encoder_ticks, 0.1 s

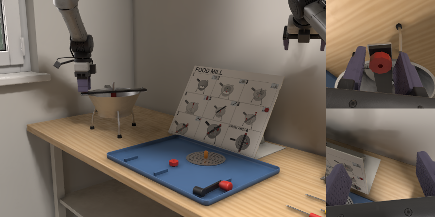R joints -2 16 -34 138 -15 -91 34, 385 -132 377, 72 -1 -70, -1 -100 0, 94. L joints 44 70 -87 57 101 -47 95, 373 678 189, 0 0 -100, 93 38 0, 42. Torso joints 774. Base. Camera -881 -168 447, 90 37 -23, 37 -93 0
2029,2225,1666,3619,1874,1018,2434,94,2544,2844,1055,2699,3195,1511,3129,42,774,0,0,2048

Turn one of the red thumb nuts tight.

2029,2225,1666,3619,1874,1018,2434,94,2544,2843,1055,2698,3195,1510,3127,16,774,0,0,2048
